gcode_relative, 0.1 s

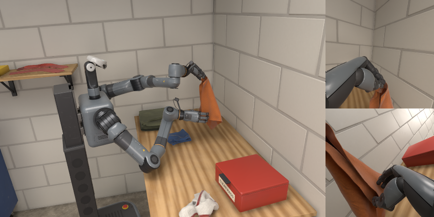R 667 -166 214, 92 29 -26, 30 -96 0, 34, tips 17 22 123, 26 72 124, 6 72 124, -15 72 121. L 669 -158 455, 77 -14 -62, -43 -83 -35, 0, tips 14 -42 124, 23 -45 123, 6 -53 126, -13 -48 121. Base. Camera -80 -1425 844, 33 87 -37, 92 -38 -6

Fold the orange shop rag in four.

T1 G91 G1 X0.6 Y-0.3 Z-0.3 A0.0 B0.0 C0.0 S34.2
